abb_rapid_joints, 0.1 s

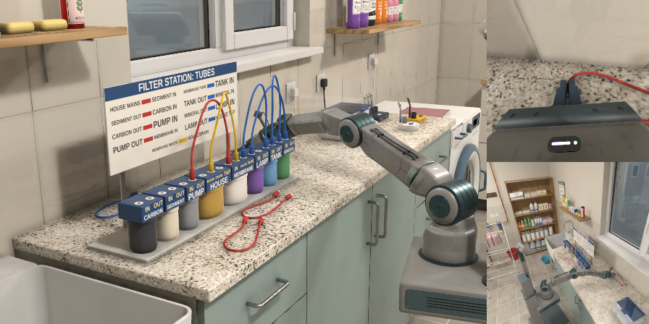R joints 31 61 -7 42 65 39 107, 841 -376 915, 87 3 -50, 4 -100 0, 5. Torso joints 369. Base. Camera 6 1840 1523, 33 -91 -26, -94 -34 -2
MoveAbsJ [30.5,61.3,-7.4,42.0,64.8,38.5,107.4], vmax, fine, tool0;
g_MoveTo 4.9;
Set_torso [368.8];
Set_base [0.0,0.0,0.0];

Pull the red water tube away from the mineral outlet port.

MoveAbsJ [32.5,54.7,-5.6,51.2,66.2,38.2,102.6], vmax, fine, tool0;
g_MoveTo 0.3;
Set_base [0.1,0.0,-0.1];
